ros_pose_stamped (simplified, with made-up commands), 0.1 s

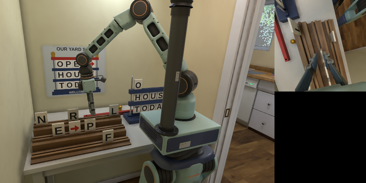R 334 342 173, 0 -12 -99, -100 -1 0, 24. Base. Camera -571 482 572, 87 -39 -30, -39 -92 6
pose: {position: {x: 0.3340, y: 0.3415, z: 0.1729}, orientation: {x: 0.709, y: -0.703, z: 0.041, w: 0.042}}
gripper: {position: 0.0241}
base: {forward: 0.0000, left: 0.0000, turn_left: 0.000}

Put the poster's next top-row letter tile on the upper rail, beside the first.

pose: {position: {x: 0.3282, y: 0.3541, z: 0.1620}, orientation: {x: 0.709, y: -0.703, z: 0.039, w: 0.038}}
base: {forward: -0.0001, left: 0.0002, turn_left: 0.000}
